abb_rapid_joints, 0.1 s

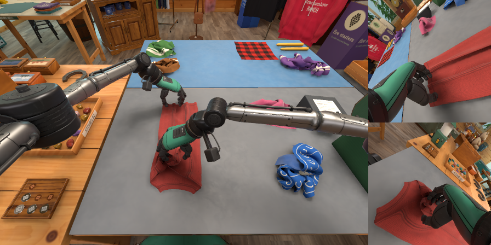R joints 78 39 -93 111 85 -46 -23, 376 27 37, 0 0 -100, -1 100 0, 45, tips 15 17 124, 21 77 125, 4 76 125, -13 77 122, -28 79 109. L joints 81 13 -84 37 114 -61 -68, 636 47 32, 0 0 -100, -18 98 -1, 44, tips 15 -17 124, 21 -76 126, 4 -76 126, -13 -77 121, -28 -79 109. Torso joints 250. Base. Head 0 43. Camera 134 0 498, 65 0 -76, 0 -100 0
T_ROB_R: MoveAbsJ [78.5,38.7,-93.4,111.1,84.9,-46.4,-22.8], vmax, fine, tool0;
T_ROB_R: g_MoveTo 44.7;
T_ROB_R: Set_thumb [15.3,16.9,124.1];
T_ROB_R: Set_index [21.1,76.8,124.9];
T_ROB_R: Set_middle [4.0,76.5,125.3];
T_ROB_R: Set_ring [-12.9,77.1,121.6];
T_ROB_R: Set_little [-27.8,78.8,109.5];
T_ROB_L: MoveAbsJ [81.4,12.9,-84.4,36.6,114.1,-60.8,-68.0], vmax, fine, tool0;
T_ROB_L: g_MoveTo 44.3;
T_ROB_L: Set_thumb [14.8,-17.1,124.3];
T_ROB_L: Set_index [21.1,-76.3,125.6];
T_ROB_L: Set_middle [3.9,-76.5,125.6];
T_ROB_L: Set_ring [-12.6,-76.5,121.5];
T_ROB_L: Set_little [-27.8,-78.6,109.4];
Set_torso [249.5];
Set_base [0.0,0.0,0.0];
Set_head [-0.1,42.9];

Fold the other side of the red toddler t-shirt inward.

T_ROB_R: MoveAbsJ [78.3,39.9,-93.2,111.6,85.3,-46.5,-23.7], vmax, fine, tool0;
T_ROB_R: g_MoveTo 44.6;
T_ROB_R: Set_thumb [15.2,16.3,124.0];
T_ROB_R: Set_index [20.4,77.7,124.8];
T_ROB_R: Set_middle [4.1,77.3,125.3];
T_ROB_R: Set_ring [-12.9,77.2,121.5];
T_ROB_R: Set_little [-27.8,79.0,109.4];
T_ROB_L: MoveAbsJ [81.5,12.0,-84.3,35.9,113.9,-60.8,-67.8], vmax, fine, tool0;
T_ROB_L: g_MoveTo 44.2;
T_ROB_L: Set_thumb [14.6,-17.6,124.4];
T_ROB_L: Set_index [21.1,-76.2,125.6];
T_ROB_L: Set_middle [4.4,-77.4,125.6];
T_ROB_L: Set_ring [-12.9,-76.7,121.4];
T_ROB_L: Set_little [-27.7,-78.8,109.3];
Set_base [0.1,0.0,0.0];
